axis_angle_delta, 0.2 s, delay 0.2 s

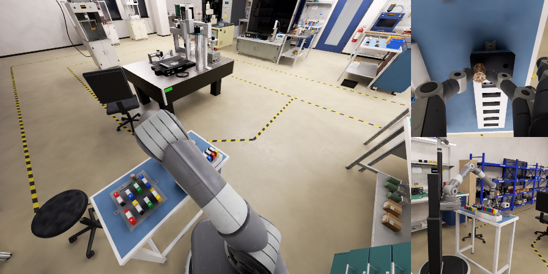R 584 322 78, 0 0 -100, 85 53 0, 19, tips 0 -22 175, 30 104 173, 0 20 178, -30 99 175. Base. Camera 21 145 810, 69 -10 -72, -14 -99 0

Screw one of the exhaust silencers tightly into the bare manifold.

position: -0.2 0.0 0.0; rotation: 0.00 0.01 -1.00 50.2; gripper: 0.4; thumb: 0.0 1.7 -0.6; index: 0.0 -0.2 0.1; middle: 0.0 -2.5 -1.0; ring: 0.0 -0.2 0.1
base: 0.0 0.0 0.0
